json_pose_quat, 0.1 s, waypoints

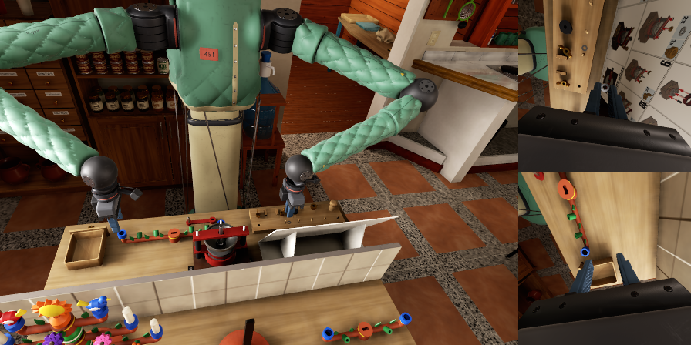R 561 -373 212, 0 0 -100, 100 0 0, 43. L 557 201 170, 0 0 -100, 100 0 0, 14. Base. Camera 1236 -127 975, -73 21 -65, 21 97 9
{"right": {"position": [0.561, -0.373, 0.212], "rotation": [0.001, -0.709, -0.706, 0.000], "gripper": 0.043}, "left": {"position": [0.557, 0.201, 0.170], "rotation": [0.001, 0.709, 0.706, 0.002], "gripper": 0.014}, "base": [0.000, 0.000, 0.000]}

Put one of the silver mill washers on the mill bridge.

{"right": {"position": [0.560, -0.373, 0.212], "rotation": [0.000, -0.710, -0.704, -0.001]}, "left": {"position": [0.582, 0.138, 0.196], "rotation": [0.001, 0.709, 0.705, -0.001], "gripper": 0.008}, "base": [0.000, 0.000, 0.001]}
